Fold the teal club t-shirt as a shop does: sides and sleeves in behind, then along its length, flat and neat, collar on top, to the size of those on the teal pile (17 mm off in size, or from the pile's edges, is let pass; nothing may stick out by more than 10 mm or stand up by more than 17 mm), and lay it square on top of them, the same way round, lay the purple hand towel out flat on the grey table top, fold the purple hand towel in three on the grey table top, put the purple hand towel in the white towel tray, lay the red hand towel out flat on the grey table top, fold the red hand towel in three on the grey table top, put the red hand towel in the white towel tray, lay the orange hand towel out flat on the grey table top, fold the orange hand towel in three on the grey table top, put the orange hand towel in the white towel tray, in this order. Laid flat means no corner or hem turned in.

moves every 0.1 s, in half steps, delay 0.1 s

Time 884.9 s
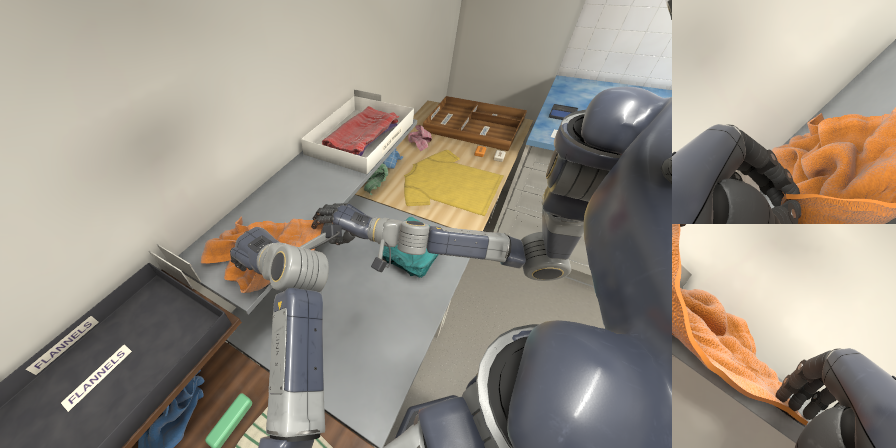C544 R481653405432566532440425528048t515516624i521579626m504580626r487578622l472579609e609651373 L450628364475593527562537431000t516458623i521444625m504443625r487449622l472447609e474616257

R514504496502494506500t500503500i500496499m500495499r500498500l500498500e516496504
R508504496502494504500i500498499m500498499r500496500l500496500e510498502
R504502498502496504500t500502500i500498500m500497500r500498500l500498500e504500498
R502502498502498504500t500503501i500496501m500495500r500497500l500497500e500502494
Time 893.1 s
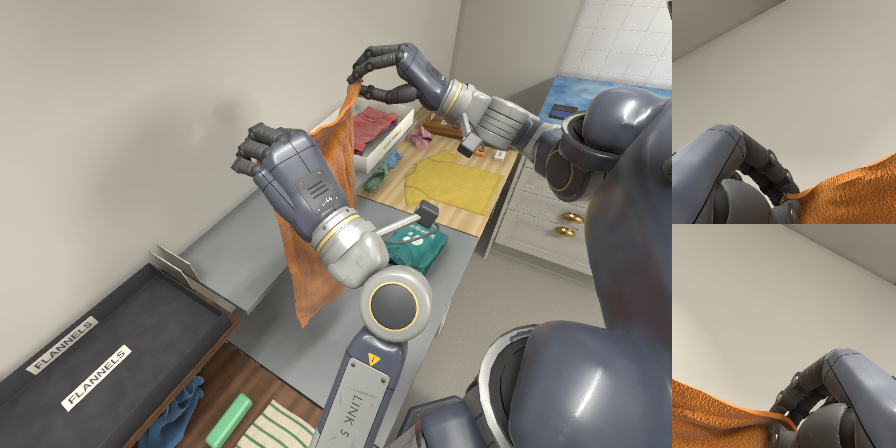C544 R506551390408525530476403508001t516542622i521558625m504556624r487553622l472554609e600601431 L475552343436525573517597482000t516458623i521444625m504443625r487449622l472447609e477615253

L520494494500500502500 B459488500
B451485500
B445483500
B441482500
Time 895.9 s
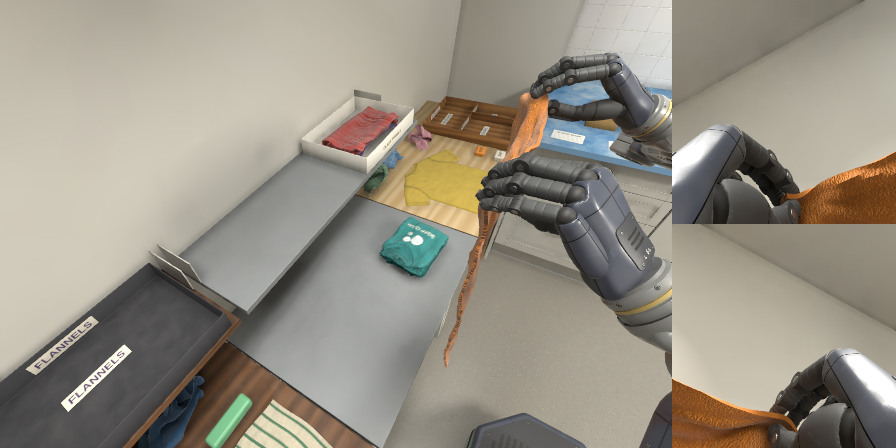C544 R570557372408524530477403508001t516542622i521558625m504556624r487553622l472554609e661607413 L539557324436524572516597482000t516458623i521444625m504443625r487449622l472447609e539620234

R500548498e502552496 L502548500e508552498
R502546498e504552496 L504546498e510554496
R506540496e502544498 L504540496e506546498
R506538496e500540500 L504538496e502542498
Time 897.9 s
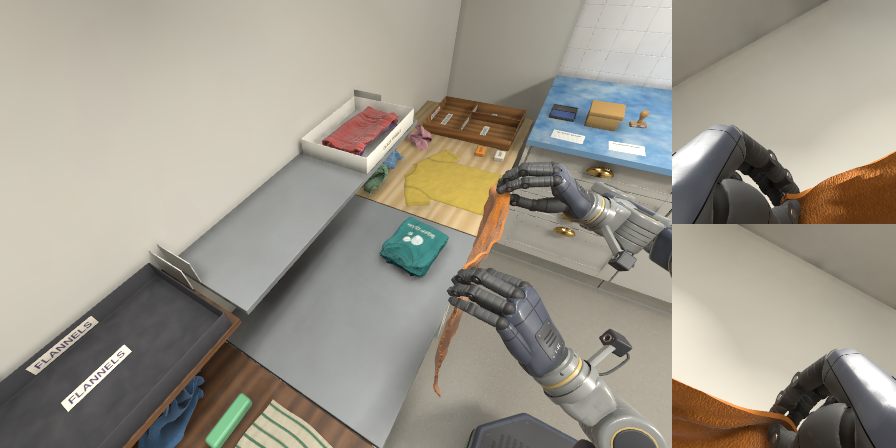C544 R570601372408524530477403508001t516542622i521558625m504556624r487553622l472554609e662653412 L539602324436524572516597482000t516458623i521444625m504443625r487449622l472447609e541666234

R502532498e498532502 L502532498e494532502
R502522498e496520506 L502522498e490520504
R502512498e496512504 L502512498e492512504
Le498504500
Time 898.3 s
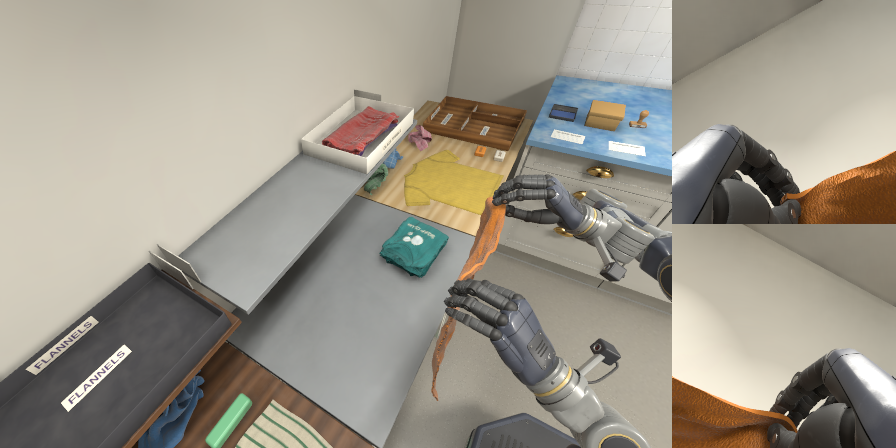C544 R570607372408524530477403508001t516542622i521558625m504556624r487553622l472554609e661657413 L539607324436524573516597482000t516458623i521444625m504443625r487449622l472447609e539671234

hold
R504498498
hold
hold
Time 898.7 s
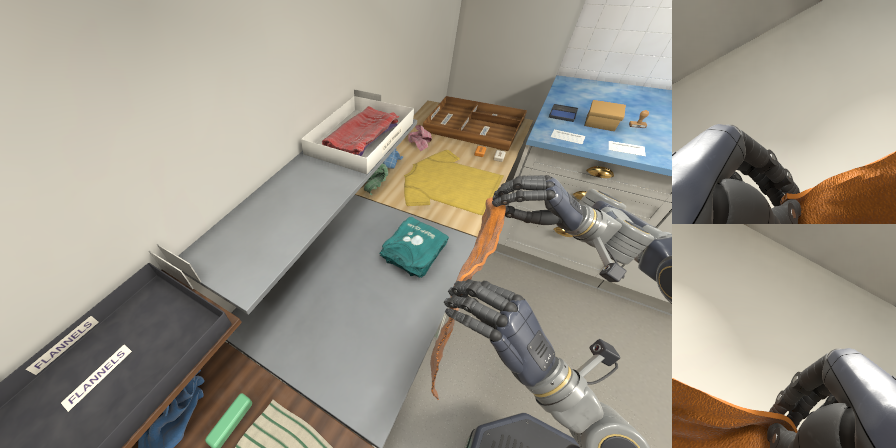C544 R570607372408524530477403508001t516542622i521558625m504556624r487553622l472554609e661657413 L539607324436524573516597482000t516458623i521444625m504443625r487449622l472447609e539671234

hold
hold
hold
hold
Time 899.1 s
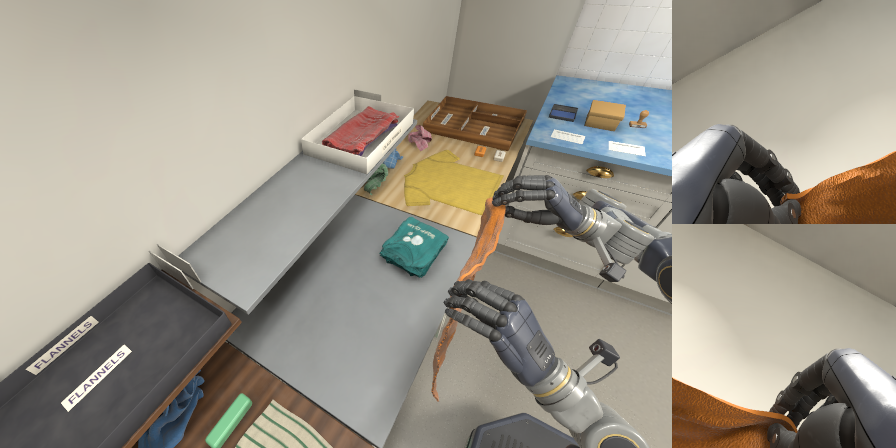C544 R570607372408524530477403508001t516542622i521558625m504556624r487553622l472554609e661657413 L539607324436524573516597482000t516458623i521444625m504443625r487449622l472447609e539671234

hold
hold
hold
hold
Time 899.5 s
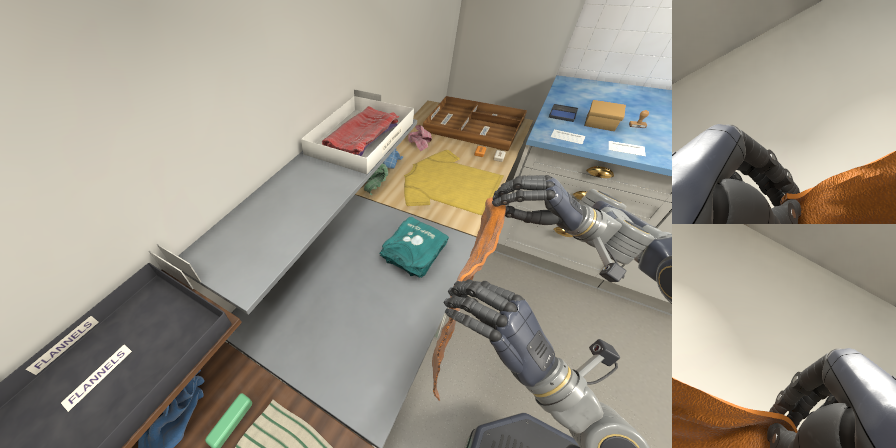C544 R570607372408524530477403508001t516542622i521558625m504556624r487553622l472554609e661657413 L539607324436524573516597482000t516458623i521444625m504443625r487449622l472447609e539671234

hold
hold
hold
hold
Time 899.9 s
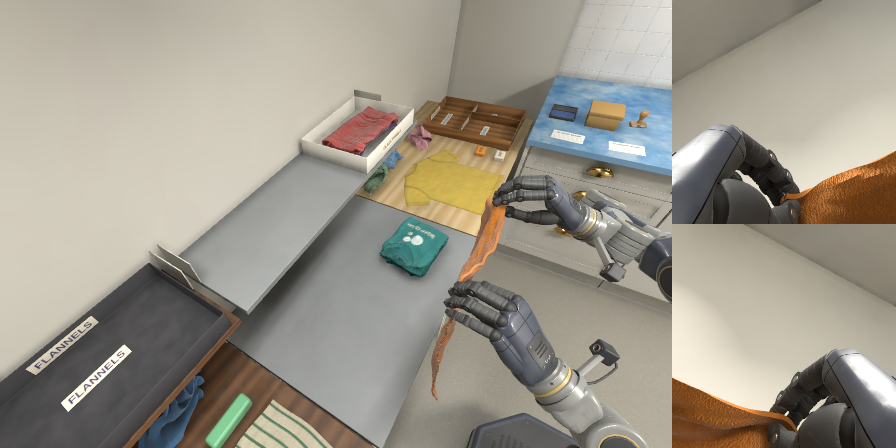C544 R570607372408524530477403508001t516542622i521558625m504556624r487553622l472554609e661657413 L539607324436524573516597482000t516458623i521444625m504443625r487449622l472447609e539671234

hold
hold
hold
hold
R506512498498500492500 L502512498494500494500
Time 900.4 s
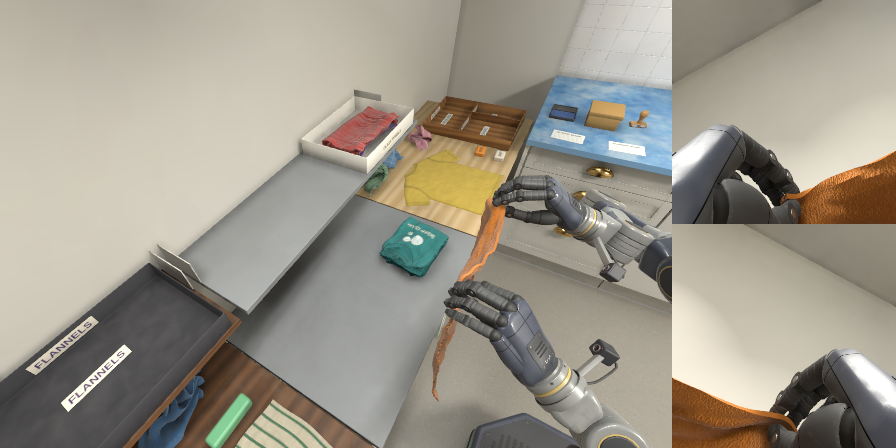C544 R570607372408524530477403508001t516542622i521558625m504556624r487553622l472554609e661657413 L539607324436524573516597482000t516458623i521444625m504443625r487449622l472447609e539671234

R512524496494500482500 L502524496488500490500
R514528494492500478500 L502528496484500488500
R510530494494500478500 L500528496484500486500
R508530496494500478500 L500530496484500486500
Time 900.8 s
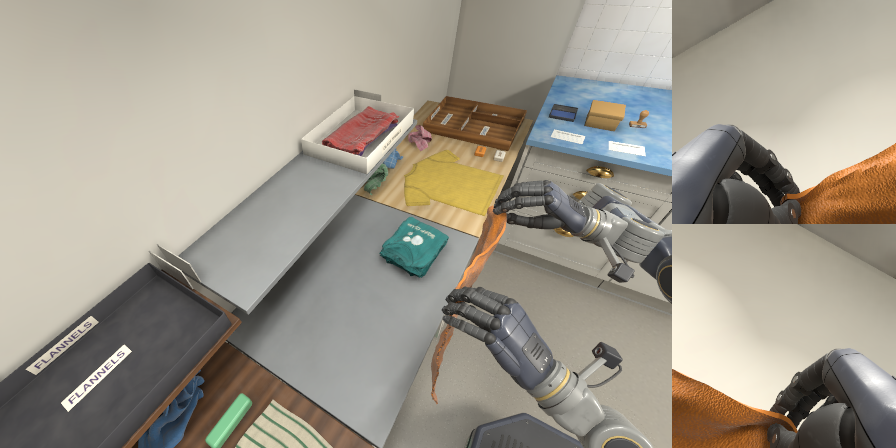C544 R572614371413539529463408512001t516542622i521558625m504556624r487553622l472554609e664652414 L538614324439538569525593472000t516458623i521444625m504443625r487449622l472447609e538668232

R506530498492500478500e508470506 L500532496484500486500e496484488
R506530498492502478500e506472506 L500532498484500488500e496484488
R504532498494502480500e504480504 L500532498486500488500e498488494
R502538498494500482500 L500536500488500488500e502498496
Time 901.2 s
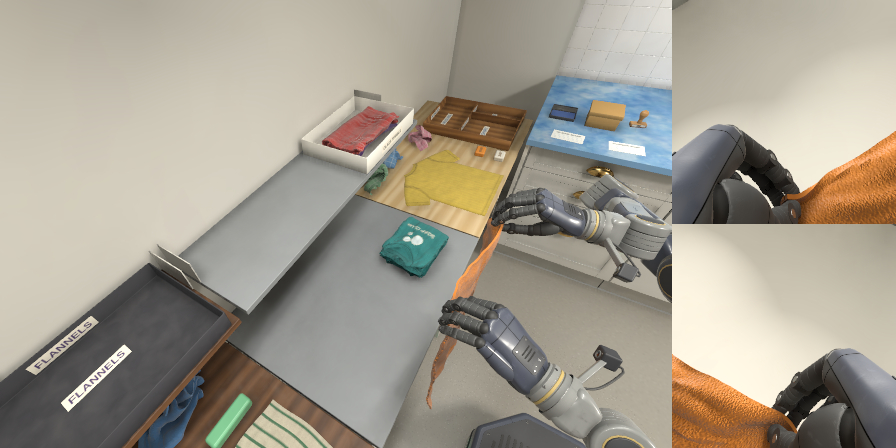C544 R573621371420554527449416517001t516541622i521558625m504556624r487553622l472554609e665647415 L538622323443551564534586461000t516458623i521444625m504444625r487449622l472447609e537665230

R500542500494500484500 L500542500488500488500
R500544500496500484500t501509497 L500544502488500490500
R500542500496500486500 L498542502488500490500
R498534500494500486500 L496534502488500490500
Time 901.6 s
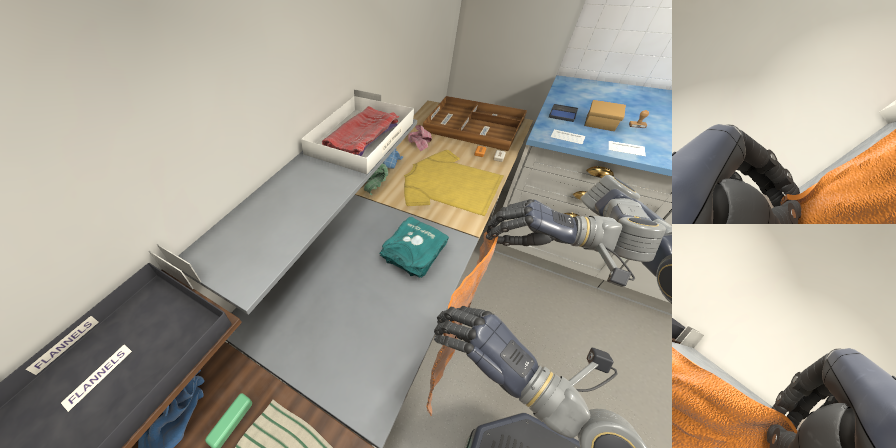C544 R573631371427564525439423520001t516541623i521558625m504556624r487553622l472554609e666649415 L538632324448562559541579454000t516458623i521444625m504444625r487449622l472447609e539668229

R498524500496500488500r500499500 L496524502490500492500
R492514506 L490514506
R482506512502500504500e506514496 L484506510502500502500
R470502520502500508500 L474502516504500504500
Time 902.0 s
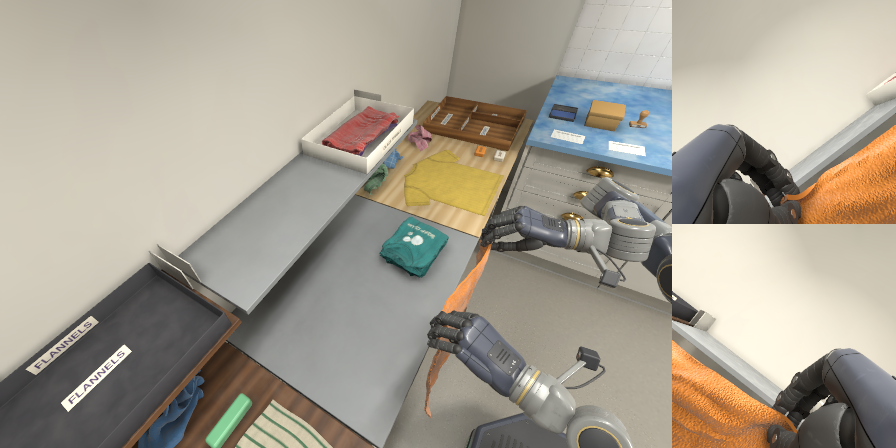C544 R570635373430567524436426521001t516541623i521558625m504556624r487552622l472554609e666651414 L535635325450565557543576451000t516459623i521444625m504444625r487449622l472447609e540670229

R458502528502500508500 L466502522506500504500e510516498
R448502534504500510500 L458502528506500506500e508514500
R444500536504500510500 L454502530506500506500e508514506
R446500536504500510500 L454500532506500504500
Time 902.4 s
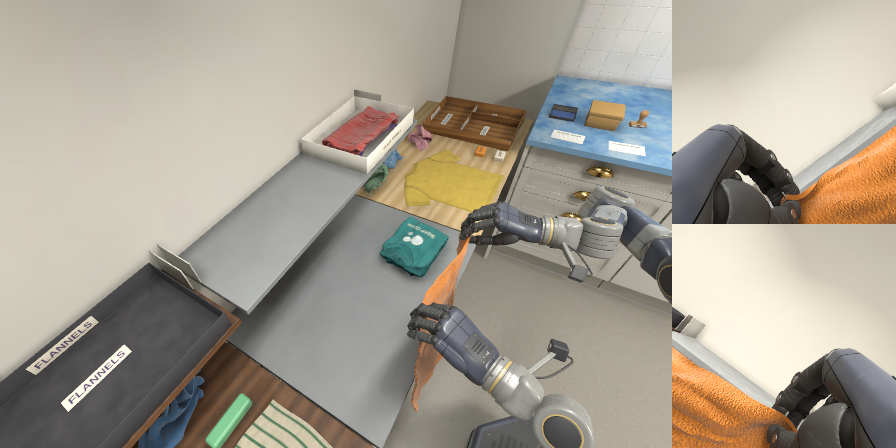C544 R559636380426562525441422520001t516541623i521558625m504556624r487552622l472554609e664656413 L526636332447561559541579454000t516458623i521444625m504444625r487449622l472447609e542673229

R448502536502500508500 L452502532506500504500
R448506536502500506500e482514496 L452504530
R450508534 L452508530
R450512534 L450512534
